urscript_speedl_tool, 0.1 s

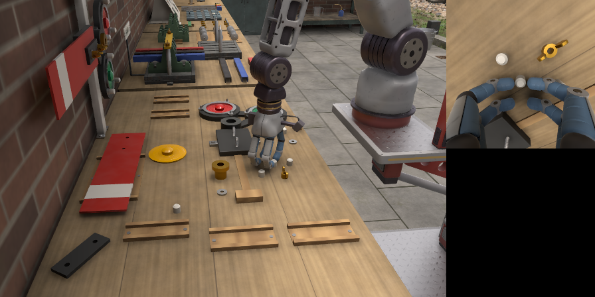R 110 517 899, 1 100 0, -46 1 -89, 18, tips 19 -16 131, 18 18 130, -18 18 131, -18 -17 131. Base. Camera 522, 0 47 88, 100 1 0

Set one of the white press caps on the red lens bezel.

speedl(in_tool([-0.002, 0.000, 0.005, 0.00, 0.00, 0.00]), a=5)
rq_move(232)
set_thumb([0.000, 0.010, 0.001])
set_index([0.000, -0.024, 0.000])
set_middle([0.000, -0.017, 0.000])
set_ring([0.000, 0.018, 0.000])
set_base([0.000, 0.000, 0.00])
